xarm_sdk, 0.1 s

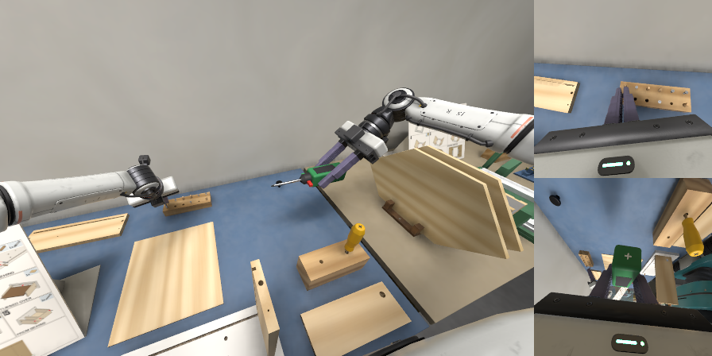R 480 -285 244, 0 71 -71, -100 0 0, 42. L 714 205 72, 57 14 -81, 25 -97 0, 5. Base. Camera 152 -26 567, 73 -23 -64, -30 -95 0
right.set_servo_cartesian([480.3, -285.3, 244.1, 180.0, 45.1, -89.7])
right.set_gripper_position(277)
left.set_servo_cartesian([713.7, 205.2, 71.9, -180.0, -35.9, 14.3])
left.set_gripper_position(30)
base.move(0.0, 0.0, 0.0)

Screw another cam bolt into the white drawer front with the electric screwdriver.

right.set_servo_cartesian([479.9, -285.4, 245.2, 180.1, 45.2, -89.7])
right.set_gripper_position(211)
left.set_servo_cartesian([712.1, 205.8, 86.7, -180.0, -35.8, 14.5])
left.set_gripper_position(1)
